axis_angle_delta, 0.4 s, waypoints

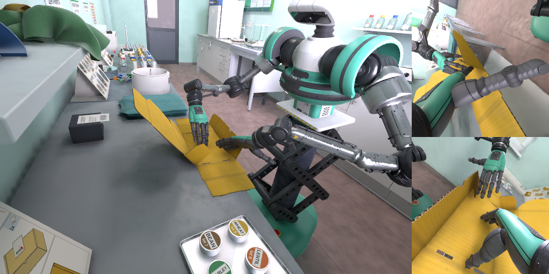R 478 -69 795, 2 3 -100, -1 100 3, 96, tips 15 -12 122, 21 104 125, 4 107 125, -12 107 122, -28 103 103. L 434 154 802, 54 8 -84, 0 100 10, 96, tips 122 -1 32, 26 -143 98, 4 -153 102, -17 -145 98, -39 -121 87. Base. Camera 733 662 1244, -31 -81 -50, -95 32 7

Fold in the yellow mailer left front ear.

right position: -0.3 -0.1 -1.9; rotation: -0.27 0.63 0.73 1.8; gripper: 8.8; thumb: -0.6 0.6 0.1; index: 0.0 0.2 -0.1; middle: 0.4 -0.4 0.2; ring: 0.0 0.1 0.0; little: -0.1 0.1 -0.1
left position: 0.1 -0.1 -0.1; rotation: -0.46 0.88 -0.08 0.3; gripper: 9.5; thumb: 0.0 0.0 0.0; index: 0.1 -0.1 -0.1; middle: 0.0 0.0 0.0; ring: 0.0 -0.1 -0.1; little: 0.0 0.0 0.1
base: 0.0 0.0 0.0
